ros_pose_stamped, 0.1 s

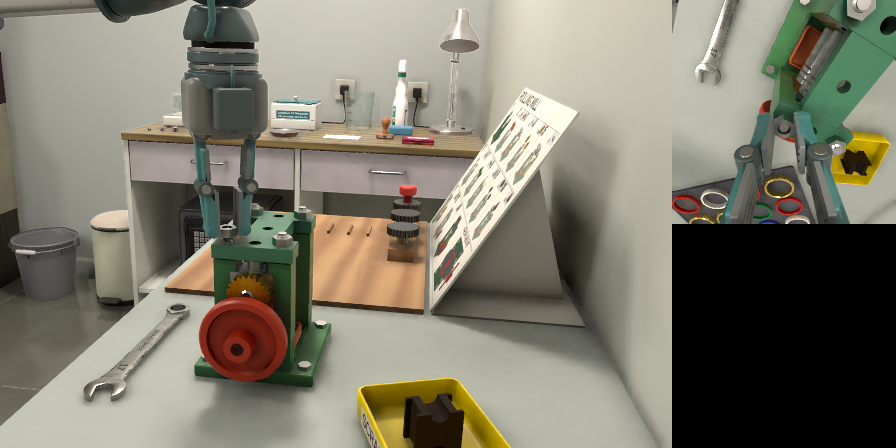R 749 -2 167, 0 0 -100, 87 50 0, 16. Base. Camera 931 -569 336, -13 95 -28, 99 14 3
pose: {position: {x: 0.7494, y: -0.0023, z: 0.1673}, orientation: {x: 0.501, y: 0.865, z: -0.001, w: 0.001}}
gripper: {position: 0.0162}
base: {forward: 0.0000, left: 0.0000, turn_left: 0.000}

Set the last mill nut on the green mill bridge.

pose: {position: {x: 0.7493, y: -0.0024, z: 0.1670}, orientation: {x: 0.716, y: 0.698, z: -0.001, w: 0.000}}
gripper: {position: 0.0000}
